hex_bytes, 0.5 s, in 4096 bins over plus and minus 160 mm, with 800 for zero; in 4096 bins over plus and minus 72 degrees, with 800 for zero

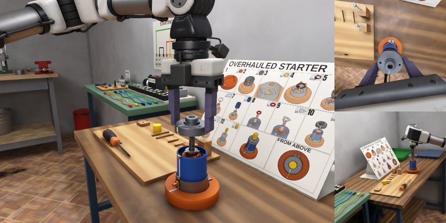R 46 135 438, 1 100 0, 79 -1 -62, 68. Camera 298, 0 25 97, 100 2 0

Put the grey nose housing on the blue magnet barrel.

7FE801893800800800777
